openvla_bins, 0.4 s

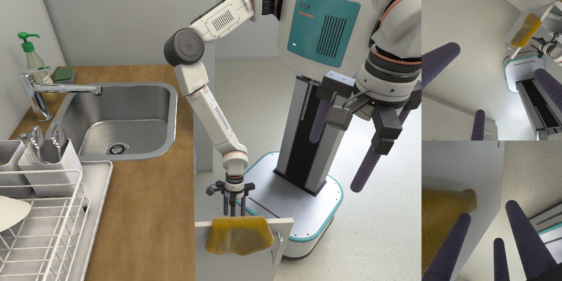R 86 283 1104, 2 92 39, -78 -23 59, 58. L 234 24 493, 0 74 68, -74 -45 49, 116. Camera 1520, 1 -74 -67

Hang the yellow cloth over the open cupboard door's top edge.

127 111 129 127 128 128 165 128 128 128 128 128 128 255
